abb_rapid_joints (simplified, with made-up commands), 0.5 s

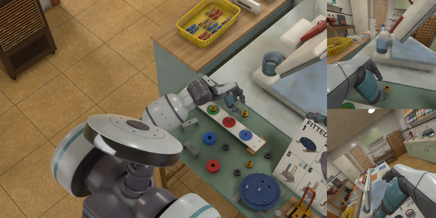R joints 58 75 -7 131 -110 62 -77, 619 -284 1386, 43 77 -47, 87 -50 -2, 119, tips 21 -14 152, 30 130 154, 6 130 155. L joints 38 23 -19 102 24 -61 56, 778 141 860, 20 -55 -81, -94 -35 0, 20, tips 21 -30 153, 23 -86 155, 9 -54 93. Torso joints 504. Camera -258 -520 2547, 39 44 -81, 68 -73 -6
T_ROB_R: MoveAbsJ [58.2,75.2,-7.3,131.4,-109.6,62.0,-76.6], v10, fine, tool0;
T_ROB_R: g_MoveTo 119.0;
T_ROB_R: Set_thumb [21.3,-13.5,151.9];
T_ROB_R: Set_index [30.0,129.6,153.6];
T_ROB_R: Set_middle [5.7,130.2,154.5];
T_ROB_L: MoveAbsJ [38.1,23.4,-18.9,101.8,24.2,-61.4,56.2], v10, fine, tool0;
T_ROB_L: g_MoveTo 20.0;
T_ROB_L: Set_thumb [21.3,-29.8,152.8];
T_ROB_L: Set_index [22.6,-86.2,154.9];
T_ROB_L: Set_middle [8.8,-54.1,92.9];
Set_torso [504.0];

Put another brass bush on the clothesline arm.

T_ROB_R: MoveAbsJ [58.1,75.2,-7.2,131.4,-109.6,61.9,-76.6], v10, fine, tool0;
T_ROB_R: Set_thumb [21.2,-13.5,151.9];
T_ROB_L: MoveAbsJ [37.9,22.7,-19.0,101.3,23.2,-60.9,56.6], v10, fine, tool0;
T_ROB_L: g_MoveTo 19.5;
T_ROB_L: Set_thumb [21.2,-30.7,153.3];
T_ROB_L: Set_index [22.6,-84.2,154.9];
T_ROB_L: Set_middle [8.8,-54.6,92.5];
